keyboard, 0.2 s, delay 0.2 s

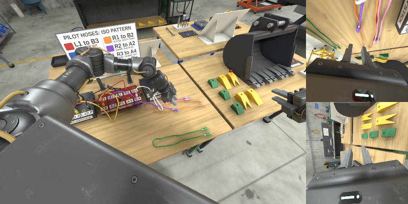R 521 386 327, 4 44 90, 42 81 -41, 27. L 133 578 440, 55 83 -1, 20 -12 97, 27. Base. Head 25 53. Camera 691, 0 80 60, 100 0 0

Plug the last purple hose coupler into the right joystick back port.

L> d2 f15 k1
